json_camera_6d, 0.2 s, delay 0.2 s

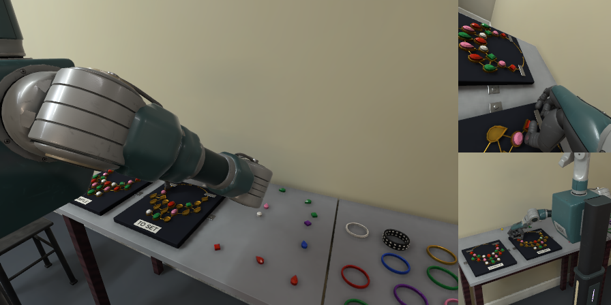R -241 125 908, 1 90 45, -32 -42 85, 15, tips 17 26 105, 17 68 108, 6 44 74, -10 40 66, -22 39 59. Base. Camera 491, -3 -92 -39
{"arm": {"position": [-0.241, 0.125, 0.908], "rotation": [-0.949, 0.148, -0.279, -0.316, -0.420, 0.851], "gripper": 0.015, "thumb": [0.017, 0.026, 0.105], "index": [0.017, 0.068, 0.108], "middle": [0.006, 0.044, 0.074], "ring": [-0.010, 0.040, 0.066], "little": [-0.022, 0.039, 0.059]}, "base": [0.000, 0.000, 0.000]}

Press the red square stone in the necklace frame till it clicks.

{"arm": {"position": [-0.203, 0.107, 0.908], "rotation": [-0.991, 0.079, -0.108, -0.132, -0.416, 0.900], "gripper": 0.018, "thumb": [0.017, 0.024, 0.107], "index": [0.017, 0.069, 0.107], "middle": [0.007, 0.044, 0.073], "ring": [-0.010, 0.041, 0.066], "little": [-0.021, 0.039, 0.059]}, "base": [0.000, 0.000, 0.001]}
